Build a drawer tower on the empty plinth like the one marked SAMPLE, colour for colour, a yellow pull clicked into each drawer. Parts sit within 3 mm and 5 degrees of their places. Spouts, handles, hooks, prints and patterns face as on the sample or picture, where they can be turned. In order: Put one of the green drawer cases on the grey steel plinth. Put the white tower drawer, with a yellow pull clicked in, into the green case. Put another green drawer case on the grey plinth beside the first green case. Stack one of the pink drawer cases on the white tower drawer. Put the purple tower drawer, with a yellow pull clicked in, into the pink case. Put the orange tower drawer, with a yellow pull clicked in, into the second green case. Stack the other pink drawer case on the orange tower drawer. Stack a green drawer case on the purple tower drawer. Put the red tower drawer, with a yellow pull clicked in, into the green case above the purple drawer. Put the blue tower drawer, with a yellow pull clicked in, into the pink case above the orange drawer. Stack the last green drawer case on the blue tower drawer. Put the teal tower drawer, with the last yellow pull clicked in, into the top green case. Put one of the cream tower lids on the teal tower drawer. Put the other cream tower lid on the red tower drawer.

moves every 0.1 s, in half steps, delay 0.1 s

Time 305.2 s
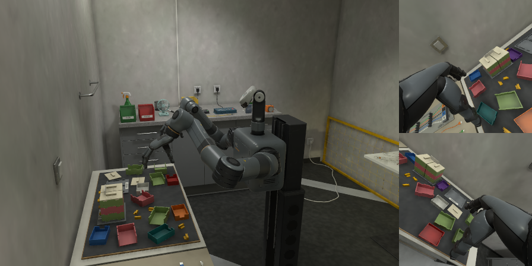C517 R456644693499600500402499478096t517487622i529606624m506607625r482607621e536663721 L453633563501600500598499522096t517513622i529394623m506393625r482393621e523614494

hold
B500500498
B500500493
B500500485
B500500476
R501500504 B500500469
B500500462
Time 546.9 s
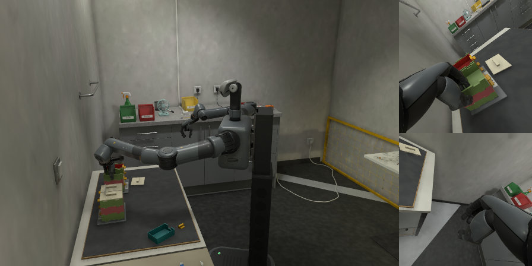C517 R474672785502600499407502537026t517526623i525568625m506568624r487540566e587623782 L374687644501599512524512404019t517471623i525436625m506436625r487460567e460638587

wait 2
R498500501501502497500
R497498503502504495500
R493496505506504493500e480480510
R489496504510506492500e471470513
R484496504513508489500e460462518
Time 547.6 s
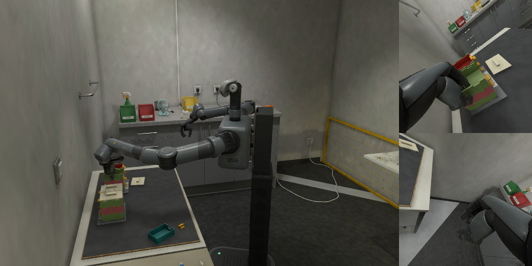C517 R473671786506600502408504540026t517526623i525568625m506568624r487540566e585621783 L374687644501599512524512404019t517471623i525436625m506436625r487460567e460638587

R477494501513508489500e450462520
R468494495515510488500e435458521
R461496487517510489500e422458520
R455498477518510491500
R448502465517510493500
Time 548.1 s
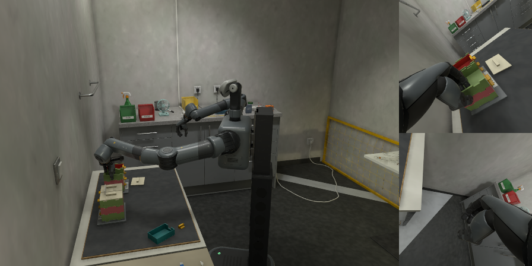C517 R465670785517598514413508549026t517526623i525568625m506568624r487540566e569610788 L374687644501599512524512404019t517471623i525436625m506436625r487460567e460638587

R442506450514508499500
R439512436511508502500e393494505
R440518423510508503500e387510501
R440526407507508506500e384520494
R442528396502506510500e387530486
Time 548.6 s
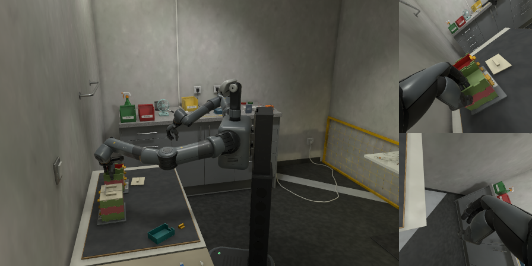C517 R450673769519595524417503556026t517526623i525568625m506568624r487540566e541607791 L374687644501599512524512404019t517471623i525436625m506436625r487460567e460638587

R452532388495506510500e396544480
R463534383492508512500e405556477
R470532383490508513500e411562470
R477530386487508511500e423560468
R487526394485510510500e434562463
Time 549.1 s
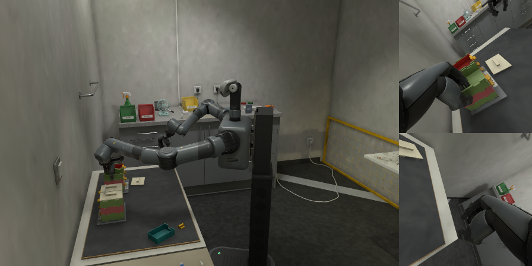C517 R438682738511598517422498562026t517526623i525568625m506568624r487540566e513619785 L374687644501599512524512404019t517471623i525436625m506436625r487460567e460638587

R493520400482510509500e446562465
R498516411483510507500e457560465
R501514425485510506500e466556468
R502510439487510505500e474544472
R503508454488508502500e483536479
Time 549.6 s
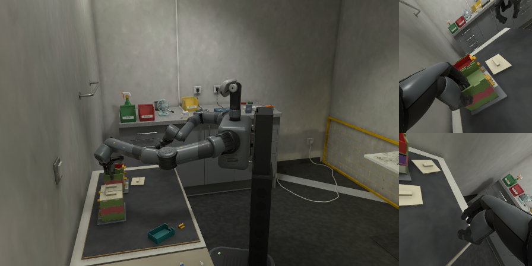C517 R436687714505600502428502570026t517526623i525568625m506568624r487540566e499635775 L374687644501599512524512404019t517471623i525436625m506436625r487460567e460637587

R503502469490506502500e490524485
R502502482
hold
R502500499
hold
hold
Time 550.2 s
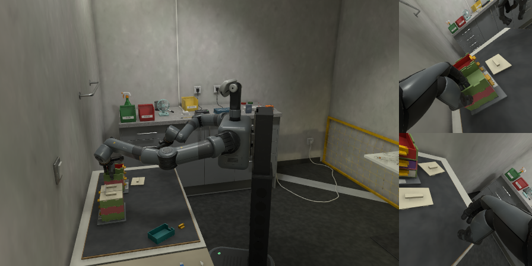C517 R437687708504600496431505572026t517526623i525568625m506568624r487540566e497640772 L374687644501599512524512404019t517471623i525436625m506436625r487460567e460638587

R498496490500504500500 L502488499
R496492478500510500500e479490480 L502476499
R494492462500518500500e465480464 L500462496
R493496449499524498500e454472447 L500452489500498500500
R491500437499528498500e448468432 L498448473500496500500
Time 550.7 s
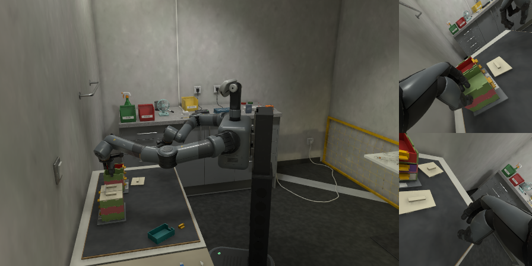C517 R436686702504600495438506578026t517526623i525568625m506568624r487540566e492638767 L375681643501599512524512404019t517471623i525436625m506436625r487460567e461636586

R490502429497532499500e448464421 L496448457500494500500e507470480
R490506425498536501500e455468417 L495456442500492500500
R489508421498536501500e457464407 L494462436498492501500
R489514421497536499500e465466404 L496472439498494501500
R487516423497536499500 L496482450499494498500
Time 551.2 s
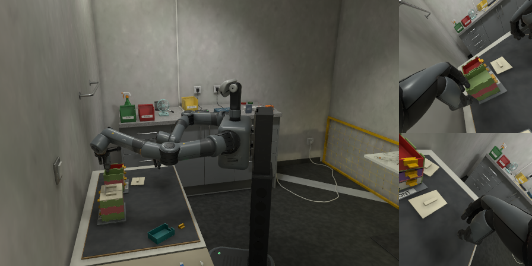C517 R433688682502600493465508594026t517526623i525568625m506568624r487540566e479629746 L373669630500599512530511405019t517471623i525436625m506436625r487460567e463629580

R488520425498536501500e482472400 L496490463e502494495
R490526429498534501500e490464397 L499498475500496500500
R489520438498528501500e498474413 L499496486
R493520449497522499500e501492426 L500498494
R494518464498518501500e504494443
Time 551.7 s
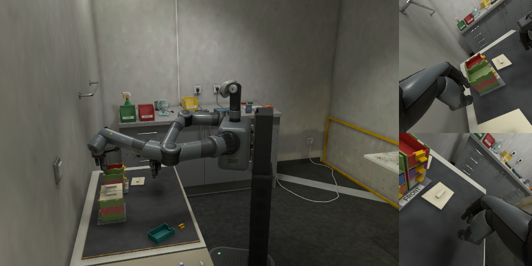C517 R430694663501600491495509599026t517526623i525568625m506568624r487540566e475623720 L372666622500599512534511407019t517471623i525436625m506436625r487460567e464629578

R497518475498512501500e504502460
R497508486498506501500e502506482
Re500504494
hold
hold
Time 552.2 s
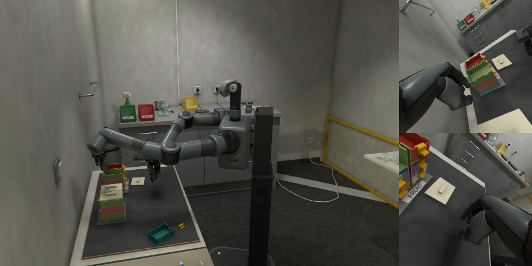C517 R429697658500599490503510599026t517526623i525568625m506568624r487540566e476623710 L372667622500599512534511406019t517471623i525436625m506436625r487460567e464628578

hold
hold
B500500502
B500500510
B500500522
L501498497 B500500535
